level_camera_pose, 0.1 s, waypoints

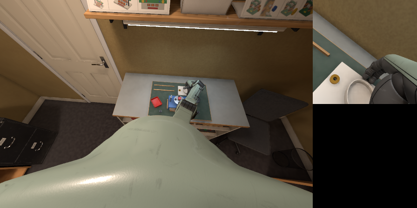R 320 877 639, 0 100 1, 8 -1 100, 92, tips 20 1 149, 31 112 150, 8 112 150, -13 49 72. Camera 915, 0 88 47, 100 0 0
R580719410500600501508499600092t500500500i500500500m500500500r500500500

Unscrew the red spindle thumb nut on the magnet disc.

R580718410500600502509498600087t500504500i500498500m500497500r500500507
